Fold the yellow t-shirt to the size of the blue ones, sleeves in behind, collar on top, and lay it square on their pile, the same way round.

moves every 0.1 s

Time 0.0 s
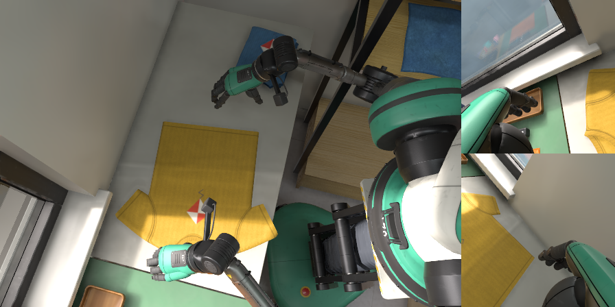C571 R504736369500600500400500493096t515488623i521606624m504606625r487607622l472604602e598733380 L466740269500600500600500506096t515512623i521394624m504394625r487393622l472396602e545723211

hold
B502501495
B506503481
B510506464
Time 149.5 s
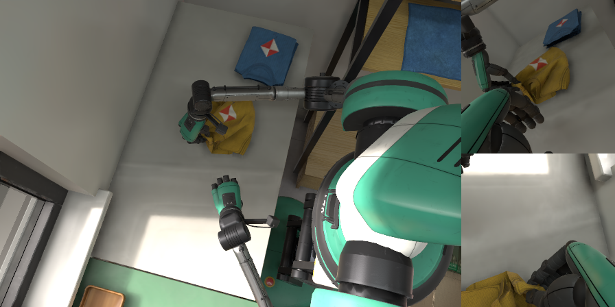C571 R477783363531592522427538443000t516538625i522553626m504551627r487547622l472549609e561735376 L500777316499598520512519403040t515480624i521426626m504426625r488425622l473424610e536743207

R494503501499487502500t506548470 L512507520505509500500
R494504501499488502500 L511507519505508501500e498504512
R495504501499489502500i496471485 L510507518504508501500e498504512
R496504500499489501500m502484491 L510506517504508500500
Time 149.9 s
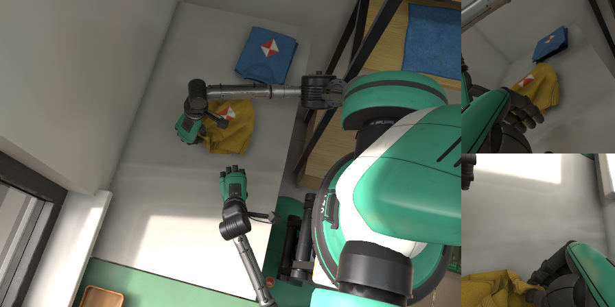C571 R474785364524593526438536430000t517539625i522554627m504550626r487547622l472549609e558734377 L505781325501597526499526403040t515480624i521426626m504426625r488425622l473424610e534744212

R496504500499490501500 L509505516504507500500
R496504500499491502500m502484491 L509506514503507501500
R497503501500493502500t505547470i496469484 L506504512503506501500
R499502501500496500500 L504502507
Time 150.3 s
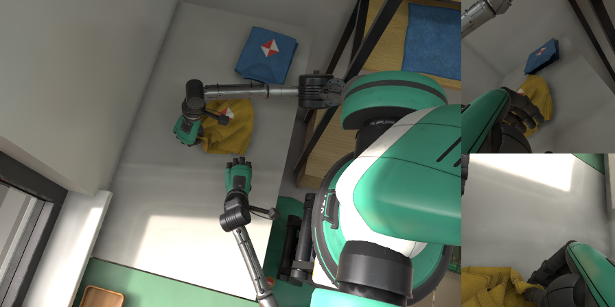C571 R472786364519594528448534422000t518540625i522555627m504548626r487547622l472549609e556733377 L509783331504595530489530405040t515480624i521426626m504426625r488425622l473424610e532744216

hold
hold
hold
hold
L500500500
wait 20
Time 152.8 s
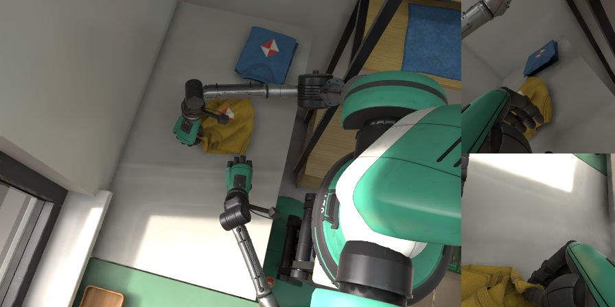C571 R472787364519594528449534421000t518541625i522555627m504548625r487547622l472549609e556733377 L509783332504595531489531406040t515480624i521426626m504426625r488425622l473424610e532744216

L499500507
L499500514499501500500
L498501518499502500500
L498502520
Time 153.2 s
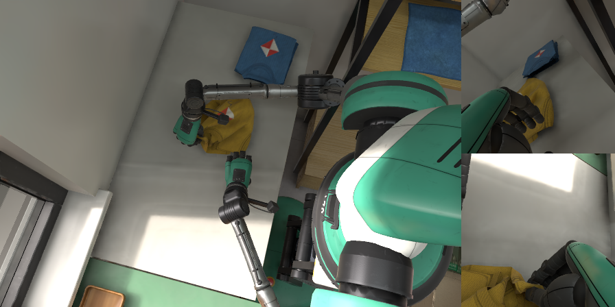C571 R472787364519594528449534421000t518541625i522555627m504548625r487547622l472549609e556733377 L508784337504595530487530405040t515480624i521426626m504426625r488425622l473424610e530745222

L498503521499501500500
L498504521499502500500
L497505520
L497507519500502501500
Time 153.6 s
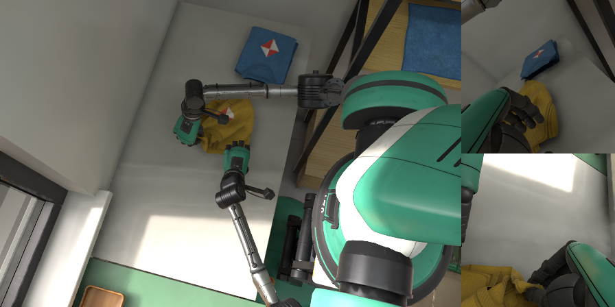C571 R472787364519594528449534421000t518541625i522555627m504548625r487547622l472549609e556733377 L507785346505596528485529405040t515480624i521426626m504426625r488425622l473424610e527744231

L498508518499502501500
L497508516499502500500
L498510513499502500500
L498511511499502501500
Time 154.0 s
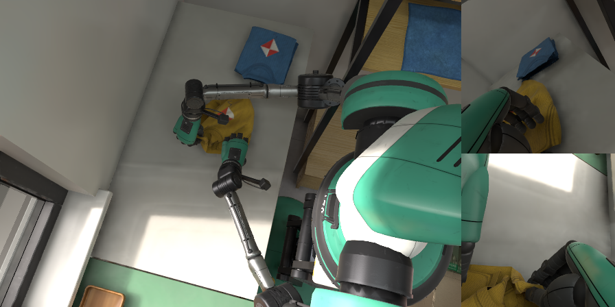C571 R472787364519594528449534421000t518541625i522555627m504548625r487547622l472549609e556733377 L506790353506596527482527406040t515480624i521426626m504426625r488425622l473424610e525743240

L498513509
L498515507500501500500
L498514506500502500500
L498512504
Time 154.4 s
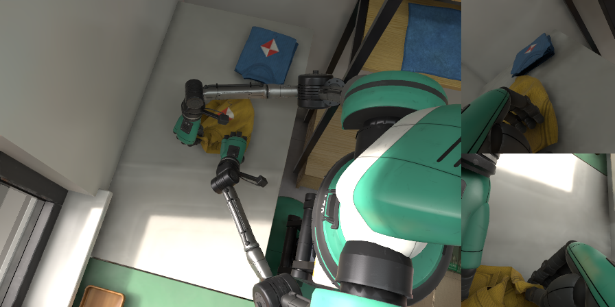C571 R472787364519594528449534421000t518541625i522555627m504548625r487547622l472549609e556733377 L505796357506596526479526406040t515480624i521426626m504426625r488425622l473424610e524742245

L499508502e496497504
L500503500499500500500
hold
hold
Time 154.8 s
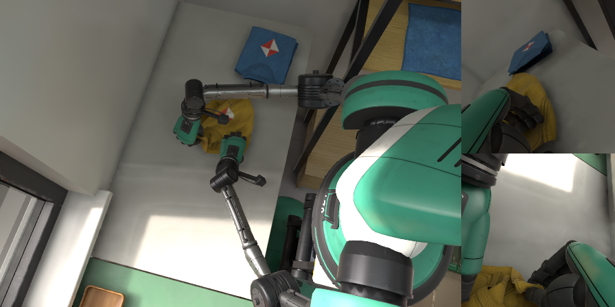C571 R472787364519594528449534421000t518541625i522555627m504548625r487547622l472549609e556733377 L505798357506597525479525406039t515480624i521426626m504426625r488425622l473424610e523741246

L500500500
hold
Lt500502501
hold
hold
hold
Lt500503500
hold
hold
hold
Lt500503500
hold
hold
hold
hold
hold
Lt501503500
hold
hold
Lt500503500
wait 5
Lt500502501
hold
hold
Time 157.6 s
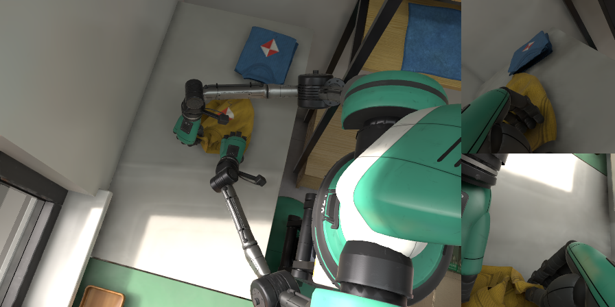C571 R472787364519594528449534421000t518541625i522555627m504547625r487547622l472549609e556733377 L505798357506597525479525406041t515481625i521426626m504426625r488425622l473424610e523741246

hold
hold
hold
hold
Lt499502500
hold
Lt499501500
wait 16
Lt499501500
hold
hold
hold
Lt499500500
Lt500496500i500505500m500504500r500504500l500502500
L501501502t500495500i500506500m500505500r500505500l500503500
L501501503t500495500i500507500m500505500r500505500l500503500
L501500504t500495500i500507500m500505500r500505500l500504500
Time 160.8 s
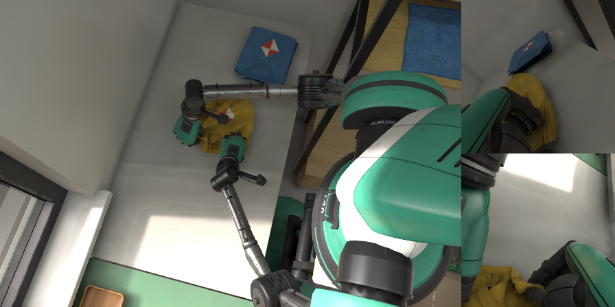C571 R472787364519594528449534421000t518541625i522555627m504547625r487547622l472549609e556733377 L505798358506597525479525406031t515477624i521432626m504430625r488430622l473426610e523741247

L501500505t500496500i500507500m500505500r500505500l500504500e496497502
L501500505t500496500i500507500m500505500r500505500l500504500e493496502
Lt500495500i500507500m500505500r500505500l500505500e494497501
L500500501t500495500i500507499m500505500r500505500l500505500
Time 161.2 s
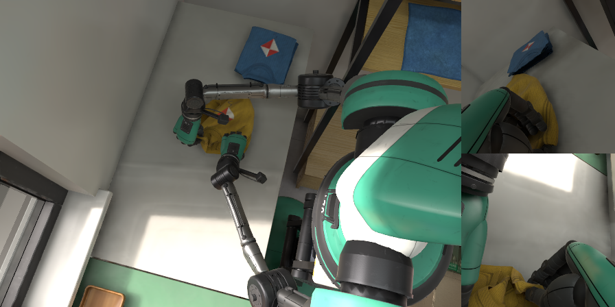C571 R472787364519594528449534421000t518541625i522555627m504547625r487547622l472549609e556733377 L506798359506597525479525406018t515472625i521440626m504437625r488436622l472432610e521739248

Lt500495500i500508499m500505500r500505500l500506500
Lt500495500i500507500m500505500r500505500l500506500
Lt500495500i500506500m500505500r500505500l500506500
Lt500495500i500507499m500506500r500505500l500506500
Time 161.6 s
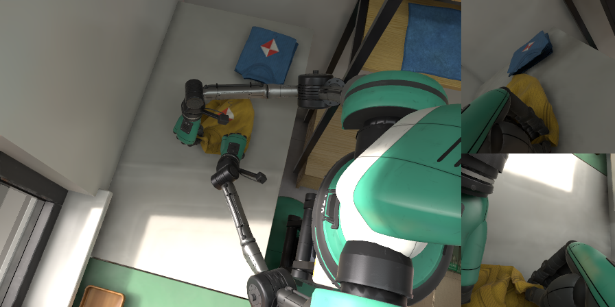C571 R472787364519594528449534421000t518541625i522555627m504547625r487547622l472549609e556733377 L506798359506597525479526406005t515466625i521448626m504443626r488443622l472439610e521739248

Lt500495500m500506500r500505500l500506499
Lt500494500m500506500r500505500l500506499
Lt500492499m500506499r500506500l500506500
Lt500492498i500504499m500503499r500506500l500506500
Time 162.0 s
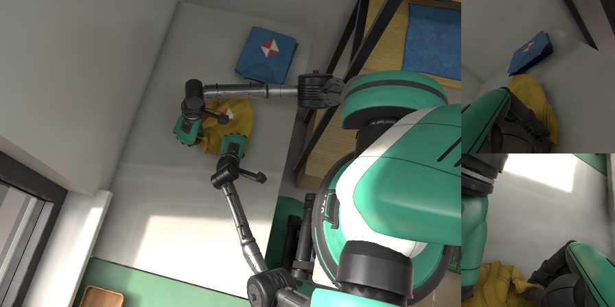C571 R472787364519594528449534421000t518541625i522555627m504547625r487547622l472549609e556733377 L506798359506597525479526406000t515464626i521450625m504449626r488449622l472447609e521739248

Lt503473489i498514494m501507496
Lt505458478i497523488m501512493
Lt508452470i498528485m501514492
Li499528484
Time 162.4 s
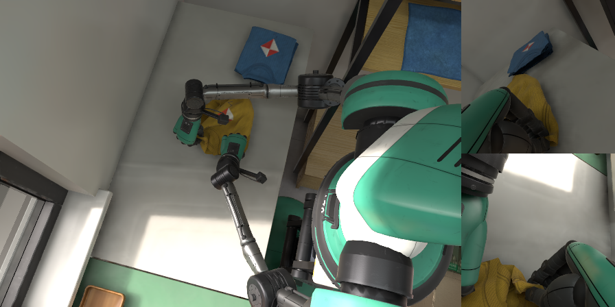C571 R472787364519594528449534421000t518541625i522555627m504547625r487547622l472549609e556733377 L506798359506597525479526406000t515462625i521450626m504451625r488453622l472451609e521739248

hold
hold
Li495529484
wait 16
R499497500 L502495498501500500500
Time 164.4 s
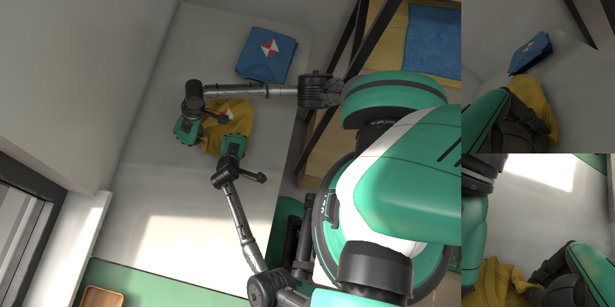C571 R472787364519594528449534421000t518541625i522555627m504547625r487547622l472549609e556733377 L506798359506597525479526406000t516460624i522449626m504452625r488453622l472451609e521739248

R498495500499499501500 L503490497
R497493499 L503488496501500500500
R497493499499500501500 L503486495501499500500
R496491498499500501500 L503484494
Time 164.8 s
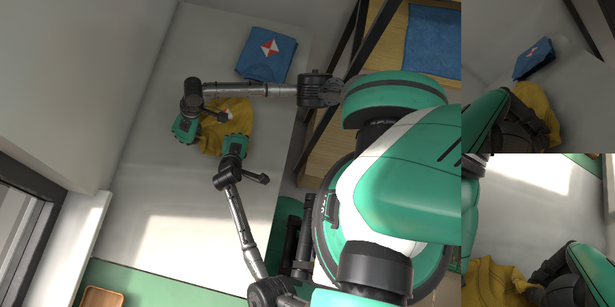C571 R471784364517595527449532420000t518541625i522555627m504547625r487547622l472549609e555732377 L507792357505596527479527406000t516460624i522449626m504452625r488453622l472451609e521740244

R495490498498499501500 L503483493501500499500
R495489498498499501500 L503482492502500499500
R495488498498499501500 L502481491
R494486497497499502500 L502479490500499500500
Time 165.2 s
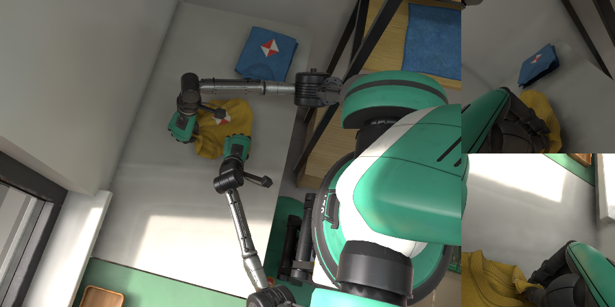C571 R469779363515596524450529418000t518541625i522555627m504547625r487547622l472549609e554731377 L508784354506596528480529406000t516460624i522449626m504452625r488453622l472451609e521741238

R494485496496499503500 L501478489
R494484494495499503500 L501478487
R494483493495499502500 L501477487499499500500
R494482491495499502500 L501477486
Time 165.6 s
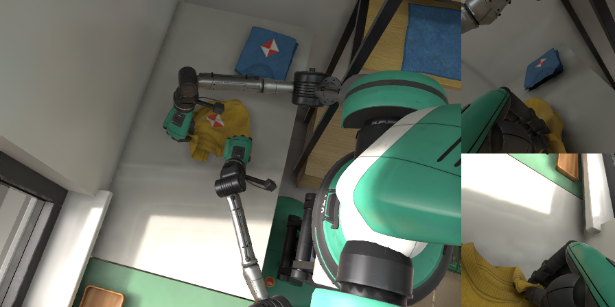C571 R466772360511598518450521416000t518541625i522555627m504547625r487547622l472549609e552731377 L509774348505596528481528406000t516459624i522449626m504452625r488453622l472451609e520741232

R494481489495499503500 L500477485
R493480486495499503500 L500476484
R493479485495500503500 L500476483499500500500
R494479484495500503500 L500478482499499500500
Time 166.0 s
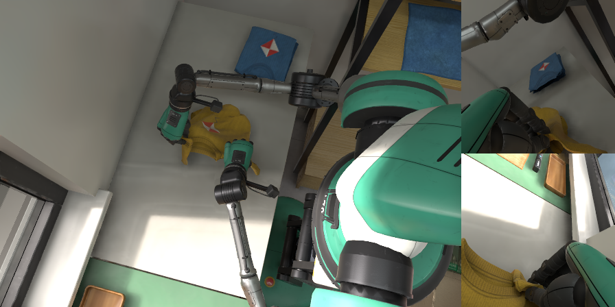C571 R463763354506599510450512414000t518541625i522556627m504547625r487547622l472549609e550730376 L509764341505596527482527406000t516459624i522449626m504452625r488453622l472451609e518740226

R494480484496499502500 L500478482
R494480484496499502500 L500479483499500499500
R494480483496499502500 L500480483
R494481484496499502500 L499481483499499500500
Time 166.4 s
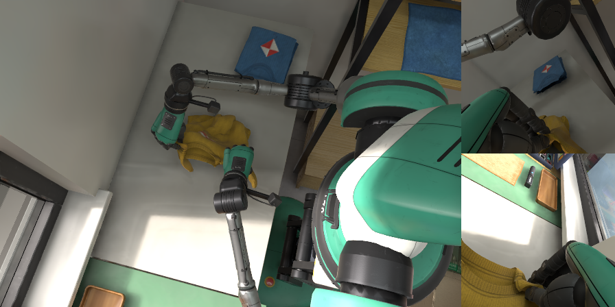C571 R460755346503600504451505413000t519541625i522556627m504547625r487547622l472549609e547730374 L508755333505596526483527405000t516459624i522449626m504452625r488453622l472451609e516738220

R494482485497499502500 L499482484
R495483486497499502500 L499484486
R496486488497500502500 L499486488
R498492493 L500492493
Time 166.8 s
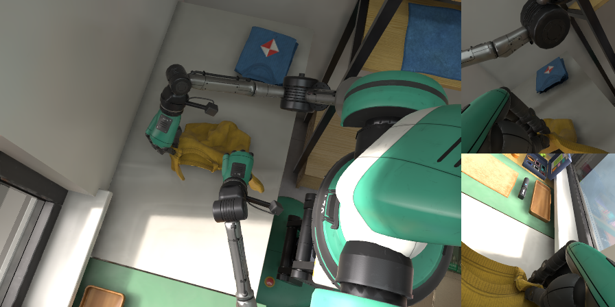C571 R458748340500600500451500413000t519541625i522556627m504547625r487547622l472549609e544729372 L507748327504596526483526405000t516459624i522449626m504452625r488453622l472451609e515736215

R499497498 L501497498
hold
hold
hold
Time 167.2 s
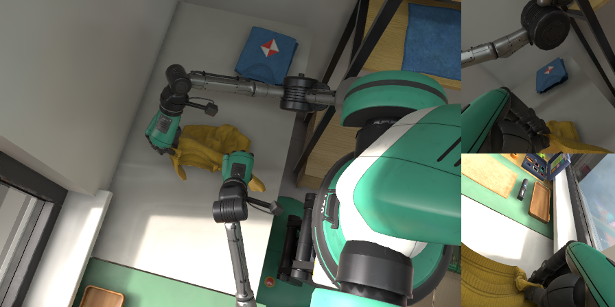C571 R458748340500600500451500413000t519541625i522556627m504547625r487547622l472549609e544729372 L508748327504596526483526405000t516459624i522449626m504452625r488453622l472451609e515736215

hold
hold
hold
hold
hold
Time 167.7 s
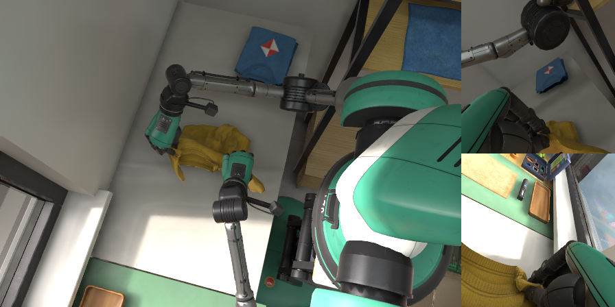C571 R458748340500600500451500413000t519541625i522556627m504547625r487547622l472549609e544729372 L508748327504597526483526405000t516459624i522449626m504452625r488453622l472451609e515736215

hold
hold
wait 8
R498494497499499501500 L498493495
R496487492497499502500 L496487491
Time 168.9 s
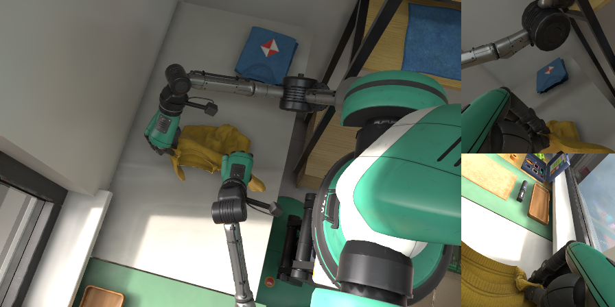C571 R457746339499600498452498412000t519541625i522556627m504546625r487547622l472549609e544729372 L507746326504597526483526405000t516459624i522449626m504452625r488453622l472451609e514736214

R495483489496500502500 L495483488
R495482488496500502500 L494482487
R494480486496500502500 L494480486
R494478485496500503500 L493479485
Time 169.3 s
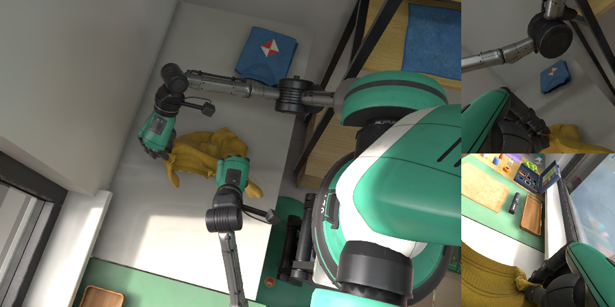C571 R455738333496600492452492413000t519541625i522556627m504546625r487547622l472549609e540728370 L504738320504596526483526405000t516459624i522449626m504452625r488453622l472451609e512733211

R494477485495500503500 L493477484
R493477484495500503500 L492477483
R493476483495500503500 L492476482
R493476482494500503500 L492475480
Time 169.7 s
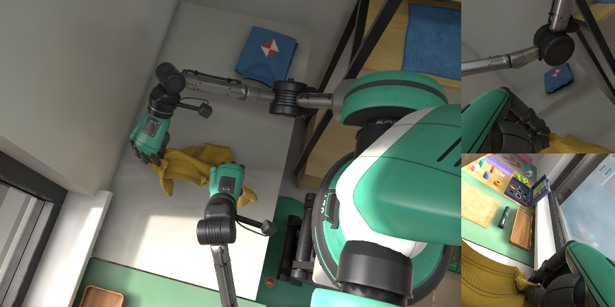C571 R452727325492598485453483414000t519541625i522556627m504546625r487547622l472549609e536726367 L500728312504596526483526405000t516459624i522449626m504452625r488453622l472451609e509729207

R493475481494500503500 L492475480
R492475480494500503500 L491475480
R492475480494500504500e490491499 L491474480
R492475480494500504500e491491501 L492474479
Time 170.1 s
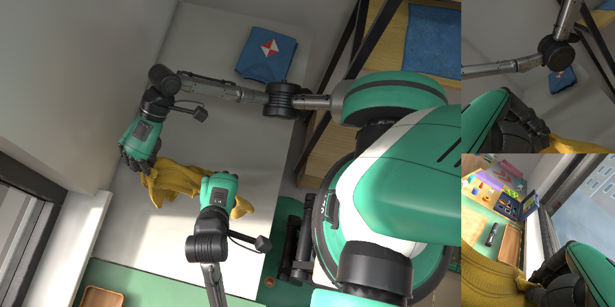C571 R448716316487596476454473416000t519542625i522556627m504546625r487547622l472549609e531723364 L496716303504596526483526405000t516459624i522449626m504452625r488453622l472451609e506724202

R492474481493500503500e491489502 L492475479
R492475480493500503500e491490500 L492476479e496491493
R493476480494500504500e492490499 L491476478500500499500
R493477479494500504500e492490501 L492477478501500499500
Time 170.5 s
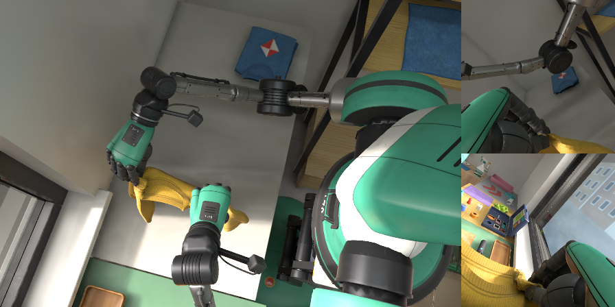C571 R445706307482593467456463418000t519542625i522556627m504546625r487547622l472549609e527719364 L493706294505596527483527405000t516459624i522448626m504452625r488453622l472451609e504720198

R492477480494501504500e492489502 L492477479502500500500
R493478481494501503500e492488502 L492479480502500500500
R493479482494500503500e493489499 L493479480502500499500
R493480482494500504500e493490498 L494480480502500499500
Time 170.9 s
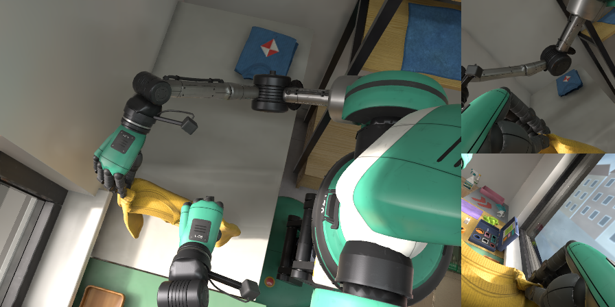C571 R441696298478589460457454422000t519542625i522556627m504546625r487547622l472549609e524713365 L489696285505595530484530406000t516459624i522448626m504452625r488453622l472451609e504716194

R494482482494500504500e494491500 L494482481502500499500
R494483484494500503500e494489502 L494484482
R494484485495500502500e494489502 L495484484501500500500
R495485486496500502500e494490499 L495485485502500500500
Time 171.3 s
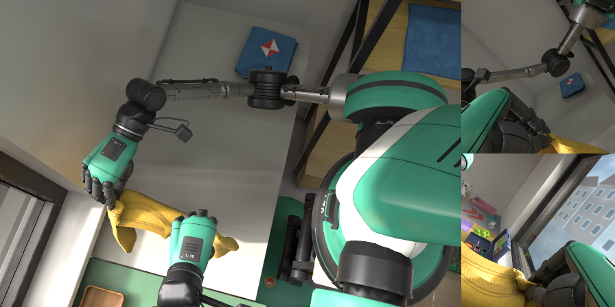C571 R439689291475585453459447426000t519542625i522557627m504546625r487547622l472549609e521708365 L486689278505594532484533407000t516459624i522448626m504452625r488453622l472451609e504714191

R495487488496500503500e496493499 L495488486
R496488489496501503500e497492501 L496489488
R498494494e499495503 L499493493
hold
